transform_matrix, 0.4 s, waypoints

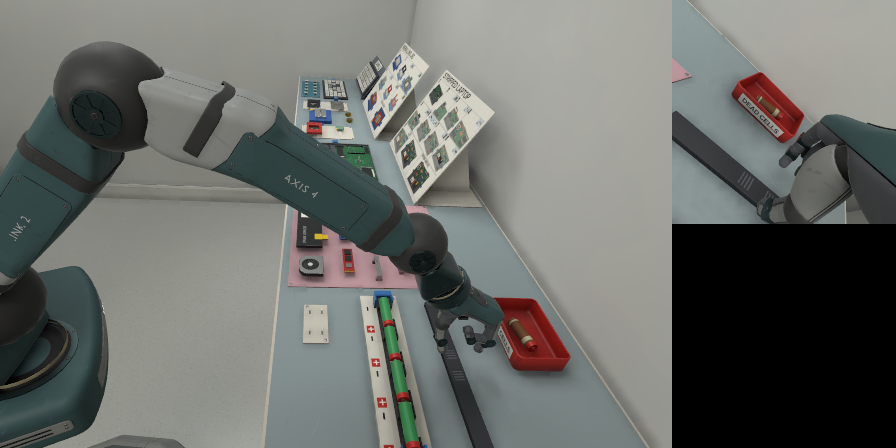R 654 -244 58, 0 0 -100, 92 -40 0, 27, tips 15 18 124, 15 76 125, 7 44 74. Base. Camera 256 -519 555, 41 73 -55, 89 -45 7
matrix: 0.402 0.916 -0.001 0.654 0.916 -0.402 0.001 -0.244 0.000 -0.001 -1.000 0.058; gripper: 0.027; thumb: 0.015 0.018 0.124; index: 0.015 0.076 0.125; middle: 0.007 0.044 0.074
base: 0.000 0.000 0.000

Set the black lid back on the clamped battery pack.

matrix: 0.394 0.919 -0.003 0.654 0.919 -0.394 -0.007 -0.244 -0.008 0.000 -1.000 0.015
